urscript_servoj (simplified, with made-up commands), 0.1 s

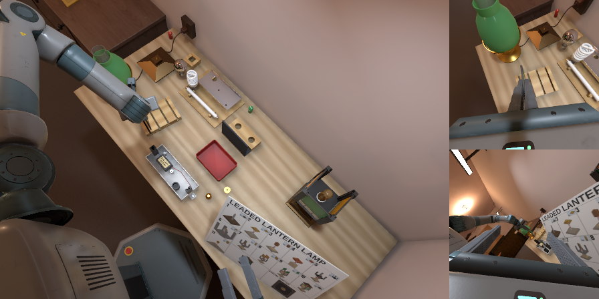R joints -15 17 3 121 -73 76 -16, 365 -83 1094, 13 99 4, 51 -3 -86, 128. L joints 50 82 -98 128 -147 85 149, 319 579 951, 5 52 -85, 100 -8 0, 4. Torso joints 913. Base. Camera 334 -28 1927, 19 29 -94, 89 -46 3
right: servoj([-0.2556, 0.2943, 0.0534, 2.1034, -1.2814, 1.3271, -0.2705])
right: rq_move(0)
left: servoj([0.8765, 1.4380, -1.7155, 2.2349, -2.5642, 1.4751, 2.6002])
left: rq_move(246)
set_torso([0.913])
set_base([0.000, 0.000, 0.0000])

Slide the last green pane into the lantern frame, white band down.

left: servoj([0.9104, 1.4117, -1.6937, 2.3122, -2.6114, 1.5191, 2.4537])
left: rq_move(254)
set_base([0.000, 0.000, -0.0001])
